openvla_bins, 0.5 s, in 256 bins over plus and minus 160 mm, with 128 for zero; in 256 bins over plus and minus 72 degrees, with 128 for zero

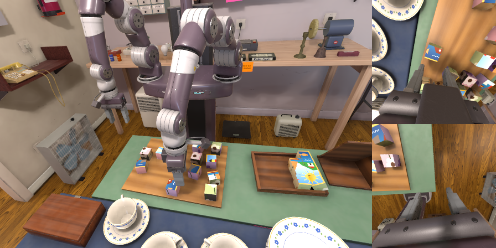R -299 -20 842, 9 80 60, -99 1 14, 60. L -17 172 628, 10 80 60, 10 -60 79, 49. Base. Camera 1357, -9 -80 -59

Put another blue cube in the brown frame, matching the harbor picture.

128 128 128 128 128 128 162 105 141 133 129 139 136 132 128 128 128
